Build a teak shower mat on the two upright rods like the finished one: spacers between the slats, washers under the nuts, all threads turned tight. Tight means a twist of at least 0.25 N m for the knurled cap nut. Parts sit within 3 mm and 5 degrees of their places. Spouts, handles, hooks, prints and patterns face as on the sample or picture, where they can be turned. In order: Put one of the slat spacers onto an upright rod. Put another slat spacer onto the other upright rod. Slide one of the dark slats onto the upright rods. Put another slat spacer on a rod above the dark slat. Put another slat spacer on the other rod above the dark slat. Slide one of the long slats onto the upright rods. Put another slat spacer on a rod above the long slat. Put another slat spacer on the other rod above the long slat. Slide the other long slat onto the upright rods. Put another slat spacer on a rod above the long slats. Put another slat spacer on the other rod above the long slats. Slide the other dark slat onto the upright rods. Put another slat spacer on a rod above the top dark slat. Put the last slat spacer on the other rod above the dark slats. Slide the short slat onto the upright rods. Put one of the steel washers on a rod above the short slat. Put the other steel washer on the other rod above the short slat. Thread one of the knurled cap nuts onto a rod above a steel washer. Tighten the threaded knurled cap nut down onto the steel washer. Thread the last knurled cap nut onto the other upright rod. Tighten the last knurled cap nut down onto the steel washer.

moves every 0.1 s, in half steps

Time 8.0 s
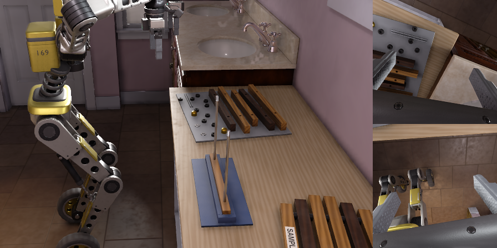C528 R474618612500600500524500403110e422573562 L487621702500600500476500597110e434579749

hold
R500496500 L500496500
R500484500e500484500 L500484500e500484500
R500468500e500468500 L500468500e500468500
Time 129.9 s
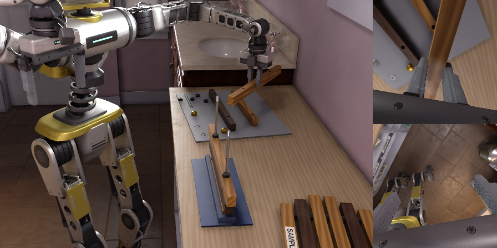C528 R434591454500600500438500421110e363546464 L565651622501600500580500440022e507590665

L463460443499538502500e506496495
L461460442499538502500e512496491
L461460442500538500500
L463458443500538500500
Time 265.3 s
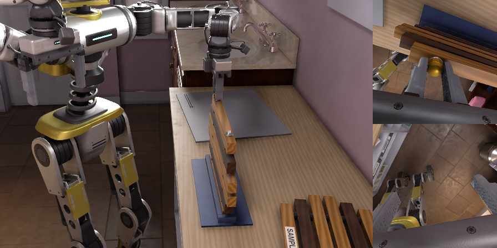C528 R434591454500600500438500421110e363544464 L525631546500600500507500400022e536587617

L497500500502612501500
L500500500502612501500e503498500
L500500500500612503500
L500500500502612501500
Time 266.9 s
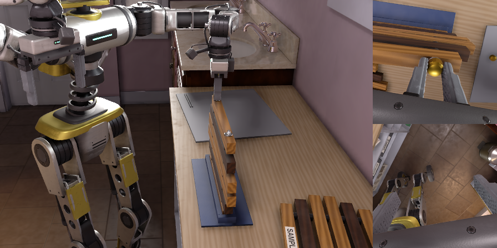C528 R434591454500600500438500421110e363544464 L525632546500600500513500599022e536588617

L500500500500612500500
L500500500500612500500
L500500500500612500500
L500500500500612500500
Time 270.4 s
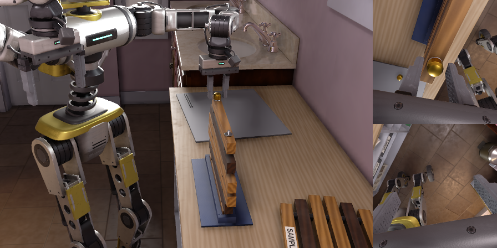C528 R434591454500600500438500421110e363545464 L525632546500600500405500468034e536588617

L500500500500388500500
L500500500501388498500
L500500500501388498500
L500500500500388500500
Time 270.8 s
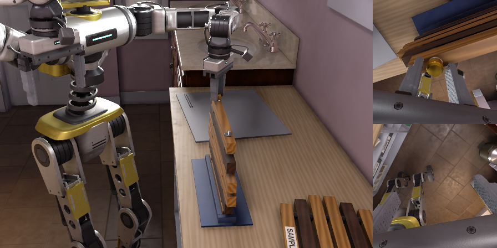C528 R434591454500600500438500421110e363545464 L525632546500600500461500408034e536587617

L500500500500390500500
L500500500500388500500
L500500500501388498500e502492501
L500500500501388498500
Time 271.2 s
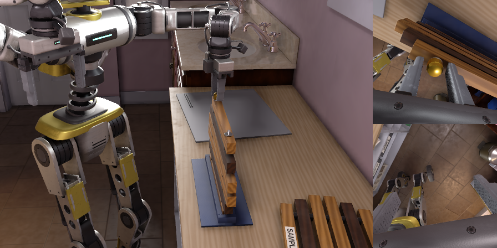C528 R434591454500600500438500421110e363544464 L525632547500600500542500409034e536587617

L500500500500392500500
L500500500500412500500
L500500500500436500500
L500500500500466500500
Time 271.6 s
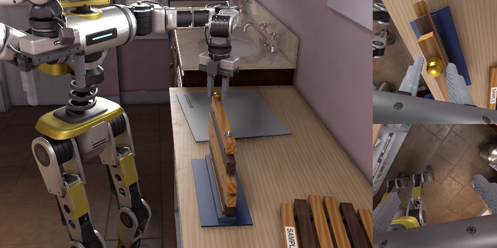C528 R434591454500600500438500421110e363544464 L525632546500600500589500454034e536586617

L499500502500488500500
hold
L500500500
L500500500500502500466
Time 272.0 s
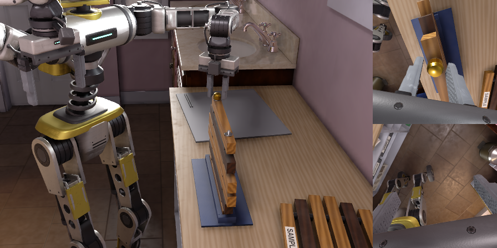C528 R434591454500600500438500421110e363544464 L525632547500600500591500459034e535586617

hold
L500500500500500500500
hold
hold
hold
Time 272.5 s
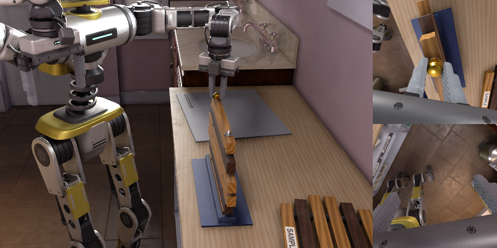C528 R434591454500600500438500421110e363544464 L525632547500600500591500458022e535586617

L500500500500542500500
L500500500500584500500
L500500500500604500500
L500500500500610500500e502498501
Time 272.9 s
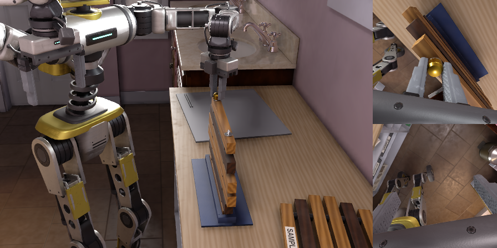C528 R434591454500600500438500421110e363544464 L525632547500600500560500420022e536587617

L500500500500612500500
L500500500499612502500
L499500502499612502500
L499500502499612502500
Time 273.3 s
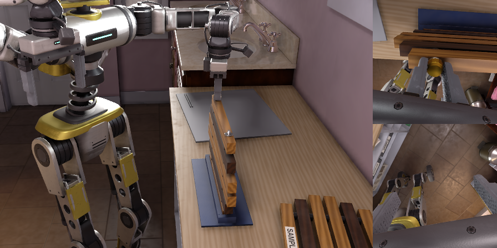C528 R434591454500600500438500421110e363544464 L525632546500600500480500402022e536587617

L499500502499612502500e500498500
L499500502499612502500
L499500502499612502500
L499500502500612503500
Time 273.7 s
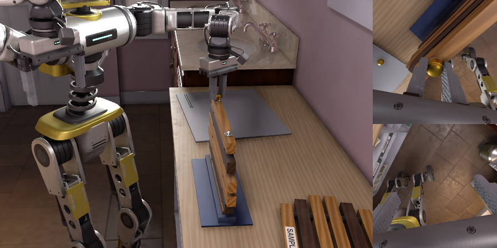C528 R434591454500600500438500421110e363545464 L525632546501600500414500449022e536587617

L499500502500612503500
L499500502502612501500
L499500502502612501500e500498503
L499500502502612501500
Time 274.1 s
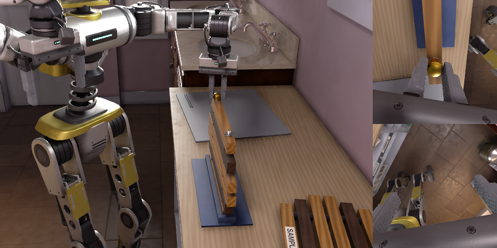C528 R434591454500600500438500421110e363544464 L525632546501600499404501530022e536588617

L499502502502608501500
L499502502502596501500
L500502503502560501500
hold
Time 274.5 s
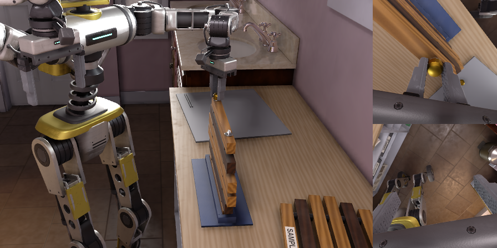C528 R434591454500600500438500421110e363544464 L525632546500600499443501582022e535588617

hold
hold
L499502502502534501500
L499502502502572501500
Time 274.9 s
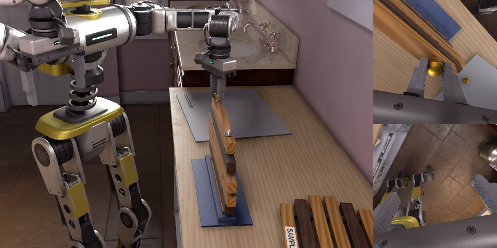C528 R434591454500600500438500421110e363544464 L525632546500600499452501588022e535589617

L500502503502594501500e500498500
L502502501502604501500
L502502501502600501500
L500502500503584500500
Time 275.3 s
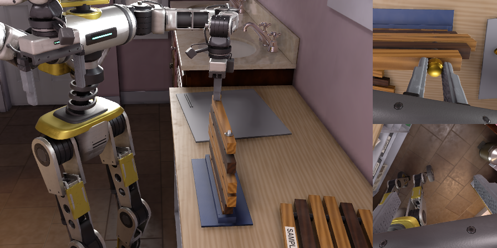C528 R434591454500600500438500421110e363544464 L525632547500600499522501597022e535589617

L500502500503550500500
hold
hold
hold
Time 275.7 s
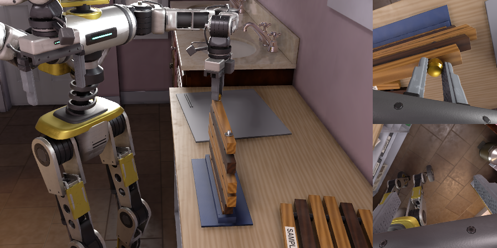C528 R434591454500600500438500421110e363544464 L525632547500600499543501590022e535589617

L500502500503538500500
L500502500503580500500
L500502500501600498500
L500502500500606500500e500496500
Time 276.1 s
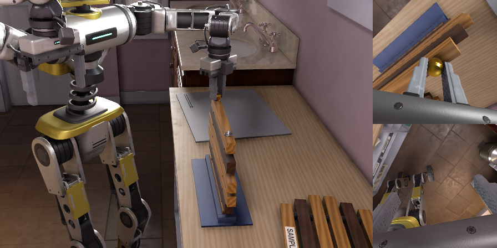C528 R434591454500600500438500421110e363544464 L525632547500600499580500560022e535589617

L502502501500604500500
L500502500500592500500
L500500500501556498500
hold
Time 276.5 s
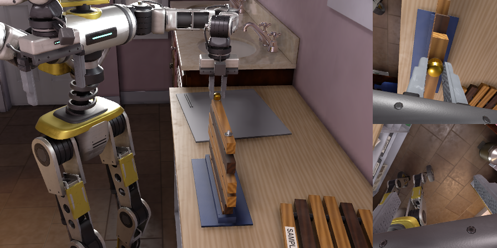C528 R434591454500600500438500421110e363544464 L525632547500600500600500502022e535589617

hold
L500500500500500500500
hold
hold
L500500500500500500512
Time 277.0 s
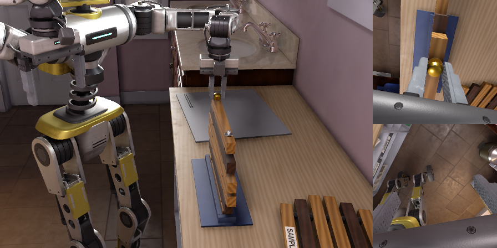C528 R434591454500600500438500421110e363544464 L525632547500600500600500500022e535589617

hold
hold
hold
hold
hold
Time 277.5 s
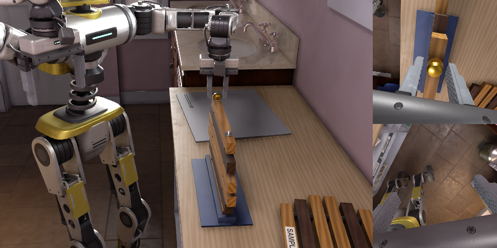C528 R434591454500600500438500421110e363544464 L525632547500600500600500500034e535589617

L500500500500458500500
L500500500501414498500
L500500500501394498500
L501500498500390500500
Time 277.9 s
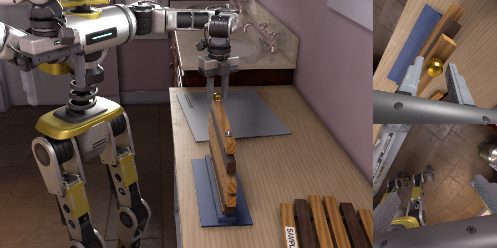C528 R434591454500600500438500421110e363544464 L525632547500600500592500540034e536589617

L500500500500388500500
L500500500500388500500
L500500500500388500500e500492500
L500500500500388500500
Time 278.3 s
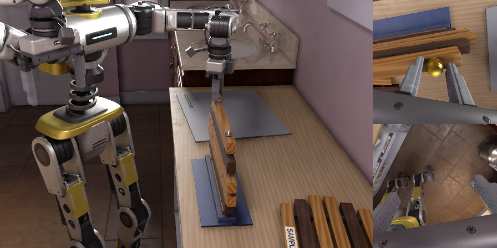C528 R434591454500600500438500421110e363544464 L525632547500600500522500598034e536589617

L500500500500388500500
L500500500500388500500
L500500500501388498500
L500500500501388498500
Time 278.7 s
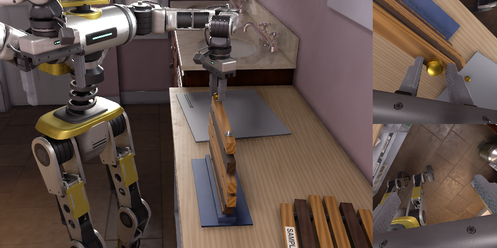C528 R434591454500600500438500421110e363544464 L525632547500600500442500581034e536589617

L500500500500388500500
L500500500498388499500
L500500500500388500500e500492500
L500500500500388500500
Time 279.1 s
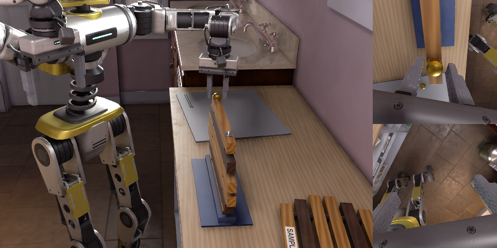C528 R434591454500600500438500421110e363544464 L525632547500600500401500511034e536589617

L500500500501388498500
L500500500501390498500
L500500500500392500500
L500500500500402500500
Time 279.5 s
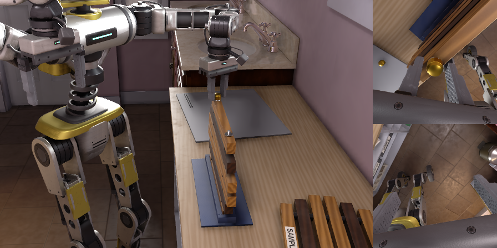C528 R434591454500600500438500421110e363544464 L525632547500600500424500435034e536588617

L500500500500440500500
L500500500500478500500
hold
hold
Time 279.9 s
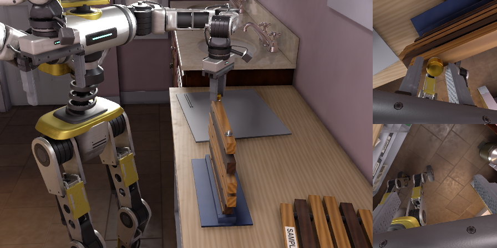C528 R434591454500600500438500421110e363544464 L525632547500600500445500417034e536589617

L500500500500502500466
hold
hold
hold
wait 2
